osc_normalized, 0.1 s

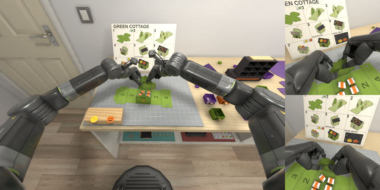R 584 -32 75, -2 53 -85, 98 -14 -11, 0, tips 16 39 124, 17 51 125, 6 45 63, -10 43 56, -22 42 50. L 591 9 57, -5 -53 -85, -100 9 0, 11, tips 15 -28 125, 15 -64 125, 7 -43 74, -10 -40 66, -22 -39 59. Base. Head 0 45. Camera 109 0 492, 65 0 -76, 0 -100 0

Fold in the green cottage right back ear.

[0.000, 0.000, 0.000, 0.000, 0.000, 0.000, 0.99, 0.000, 0.000, 0.000, 0.000, 0.000, 0.000, 0.000, 0.000, 0.000, 0.000, 0.000, 0.000, 0.000, 0.000, 0.000, 0.000, 0.000, 0.000, 0.000, 0.000, 0.000, 0.85, -0.004, -0.008, 0.001, 0.000, 0.000, 0.000, 0.000, 0.000, 0.000, 0.000, 0.000, 0.000, 0.000, 0.000, 0.000, 0.000, 0.000, 0.000, 0.000, 0.000]
